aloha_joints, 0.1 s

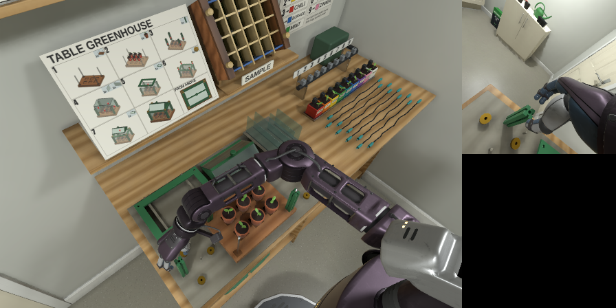R joints 90 2 -95 83 98 -49 -12, 433 206 155, 0 -1 -100, -1 100 -1, 38, tips 12 14 104, 20 65 106, 5 65 105, -8 34 55, -18 33 50. Torso joints 697. Base. Camera 173 251 926, 46 -40 -80, -64 -77 2
[1.578, 0.028, -1.665, 1.457, 1.711, -0.850, -0.211, 0.48, 0.012, 0.014, 0.104, 0.020, 0.065, 0.106, 0.005, 0.065, 0.105, -0.008, 0.034, 0.055, -0.018, 0.033, 0.050, 0.697, 0.000, 0.000, 0.000]

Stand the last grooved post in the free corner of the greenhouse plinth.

[1.575, 0.029, -1.678, 1.458, 1.710, -0.834, -0.213, 0.48, 0.012, 0.014, 0.104, 0.020, 0.065, 0.106, 0.005, 0.065, 0.105, -0.008, 0.034, 0.056, -0.018, 0.033, 0.050, 0.697, 0.000, 0.000, 0.000]
